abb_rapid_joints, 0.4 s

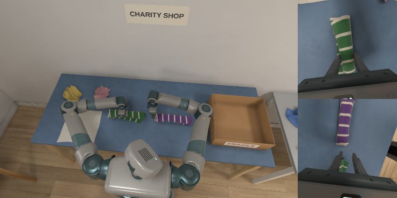R joints 82 19 -83 103 83 -96 -7, 560 -21 959, 0 0 -100, -100 0 0, 40. L joints 85 43 -104 110 71 -73 -19, 598 221 861, 16 1 -99, 99 1 16, 49. Torso joints 731. Base. Camera -100 -79 2245, 53 7 -85, 11 -99 -2
T_ROB_R: MoveAbsJ [81.6,19.4,-83.0,103.4,82.7,-95.7,-7.0], vmax, fine, tool0;
T_ROB_R: g_MoveTo 40.1;
T_ROB_L: MoveAbsJ [85.0,43.1,-103.5,109.9,71.2,-72.5,-18.5], vmax, fine, tool0;
T_ROB_L: g_MoveTo 49.2;
Set_torso [730.5];
Set_base [0.0,0.0,0.0];

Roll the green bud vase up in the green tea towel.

T_ROB_R: MoveAbsJ [81.4,19.4,-83.1,103.3,82.5,-95.6,-7.0], vmax, fine, tool0;
T_ROB_L: MoveAbsJ [82.5,46.0,-105.1,119.7,49.9,-71.2,-5.8], vmax, fine, tool0;
T_ROB_L: g_MoveTo 44.7;
Set_torso [732.7];
